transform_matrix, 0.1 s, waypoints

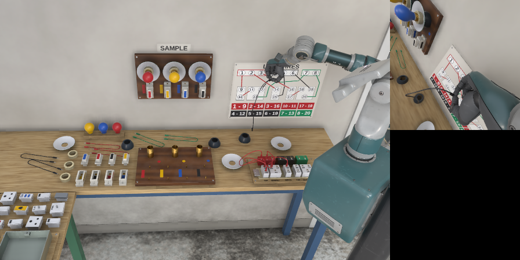R 580 -306 1178, 2 2 -100, 99 -16 1, 0, tips 17 39 105, 19 53 107, 7 45 63, -10 43 56, -22 42 51. Base. Camera -174 769 1916, 59 -51 -63, -63 -77 3
matrix: 0.157 0.988 0.016 0.580 0.987 -0.157 0.018 -0.306 0.020 0.013 -1.000 1.178; gripper: 0.000; thumb: 0.017 0.039 0.105; index: 0.019 0.053 0.107; middle: 0.007 0.045 0.063; ring: -0.010 0.043 0.056; little: -0.022 0.042 0.051
base: 0.000 0.000 0.000

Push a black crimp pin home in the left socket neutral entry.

matrix: 0.157 0.988 0.005 0.580 0.988 -0.157 0.004 -0.305 0.005 0.005 -1.000 1.210; thumb: 0.022 0.062 0.088; index: 0.025 0.030 0.087; middle: 0.007 0.045 0.062; ring: -0.011 0.042 0.056
base: 0.000 0.000 0.001
